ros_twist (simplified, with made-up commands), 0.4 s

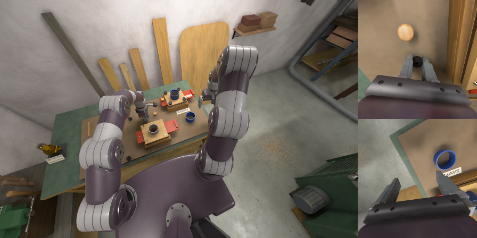R 404 -390 998, 1 0 -100, 23 97 0, 94. L 545 15 873, 0 0 -100, -93 37 0, 26. Base. Camera 8 -28 1612, 50 -20 -84, -37 -93 0

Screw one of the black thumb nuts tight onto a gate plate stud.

right_twist: {linear: {x: 0.000, y: 0.000, z: 0.000}, angular: {x: 0.00, y: 0.00, z: 0.00}}
right_gripper: {position: 0.094}
left_twist: {linear: {x: -0.033, y: -0.025, z: 0.108}, angular: {x: 0.00, y: 0.00, z: -0.23}}
left_gripper: {position: 0.000}
cmd_vel: {linear: {x: 0.000, y: 0.000}, angular: {z: 0.000}}
